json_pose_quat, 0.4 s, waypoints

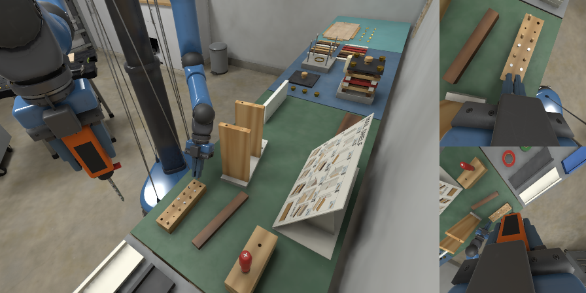R 739 -124 1284, 0 0 -100, 14 -99 0, 46. L 531 71 894, 40 -36 -84, -69 -73 -2, 6. Base. Camera 1080 3 1557, -68 21 -70, 35 93 -7
{"right": {"position": [0.739, -0.124, 1.284], "rotation": [0.002, -0.997, -0.071, -0.002], "gripper": 0.046}, "left": {"position": [0.531, 0.071, 0.894], "rotation": [0.095, 0.891, -0.357, 0.262], "gripper": 0.006}, "base": [0.000, 0.000, 0.000]}

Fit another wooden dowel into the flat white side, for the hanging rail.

{"right": {"position": [0.738, -0.124, 1.285], "rotation": [0.002, -0.997, -0.071, -0.003], "gripper": 0.037}, "left": {"position": [0.400, 0.152, 0.867], "rotation": [0.039, 0.965, -0.210, 0.153], "gripper": 0.000}}
